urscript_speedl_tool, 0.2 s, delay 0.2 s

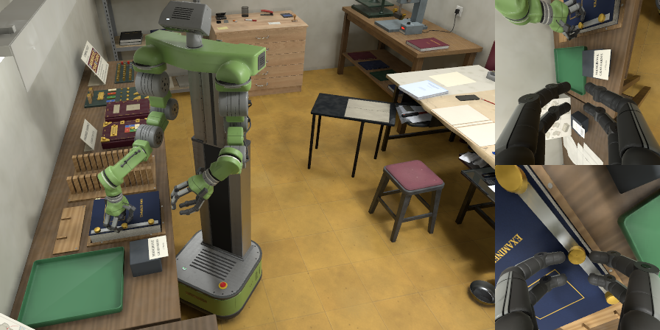R -537 1161 1192, -5 100 2, -38 0 -92, 31, tips 18 -24 131, 18 23 130, -18 23 130, -18 -24 130. L -252 930 1050, -73 67 -13, 66 75 12, 20, tips 18 18 147, 18 -18 146, -18 -18 146, -18 18 147. Base. Camera 1208, -1 58 81, 100 1 0

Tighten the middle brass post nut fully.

speedl(in_tool([0.000, 0.000, 0.000, 0.00, 0.00, 0.00]), a=5) # right
rq_move(237) # right
set_thumb([0.000, 0.048, 0.000]) # right
set_index([0.000, -0.048, 0.000]) # right
set_middle([0.000, -0.051, 0.000]) # right
set_ring([0.000, 0.047, 0.000]) # right
speedl(in_tool([0.000, 0.000, 0.000, 0.00, 0.00, 0.00]), a=5) # left
rq_move(215) # left
set_thumb([0.000, 0.000, 0.000]) # left
set_index([0.000, 0.000, 0.000]) # left
set_middle([0.000, 0.000, 0.000]) # left
set_ring([0.000, 0.000, 0.000]) # left
set_base([0.000, 0.000, 0.00])
